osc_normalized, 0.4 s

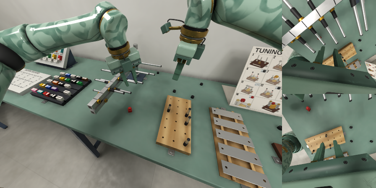R 570 -6 224, 5 8 -100, 99 -16 4, 28. L 536 169 177, 15 -16 -98, 63 -75 21, 28. Base. Head 17 43. Camera 212 25 432, 70 22 -68, 29 -96 0

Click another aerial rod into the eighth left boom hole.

[0.283, -0.546, -0.087, -0.259, 0.144, -0.009, 0.48, -0.013, -0.587, -0.123, 0.206, -0.328, -0.200, 0.49, 0.000, 0.000, 0.000, 0.000, 0.000]
